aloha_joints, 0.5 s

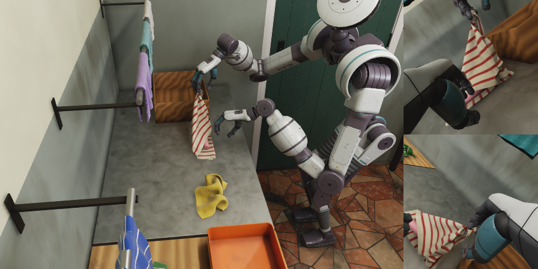R joints 66 34 -24 121 43 -88 19, 717 -141 1034, 16 8 -98, 89 41 18, 38, tips 21 29 153, 30 88 155, 6 87 155. L joints 37 16 -32 131 -8 -78 28, 629 20 867, 36 -4 -93, -92 15 -36, 38, tips 21 -28 153, 30 -87 155, 6 -87 154. Torso joints 438. Base. Camera 867 1406 1913, -7 -79 -60, -100 10 -1
[0.642, 0.271, -0.560, 2.279, -0.146, -1.363, 0.493, 0.32, 0.021, -0.028, 0.153, 0.030, -0.087, 0.155, 0.006, -0.087, 0.154, 1.152, 0.597, -0.412, 2.116, 0.755, -1.541, 0.335, 0.32, 0.021, 0.029, 0.153, 0.030, 0.088, 0.155, 0.006, 0.087, 0.155, 0.438, 0.000, 0.000, 0.000]

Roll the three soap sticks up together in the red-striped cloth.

[0.634, 0.222, -0.660, 2.241, -0.407, -1.381, 0.661, 0.32, 0.021, -0.028, 0.153, 0.030, -0.087, 0.155, 0.006, -0.088, 0.154, 1.166, 0.580, -0.418, 2.116, 0.676, -1.555, 0.401, 0.32, 0.022, 0.028, 0.153, 0.029, 0.086, 0.154, 0.006, 0.086, 0.155, 0.438, 0.000, 0.000, -0.001]
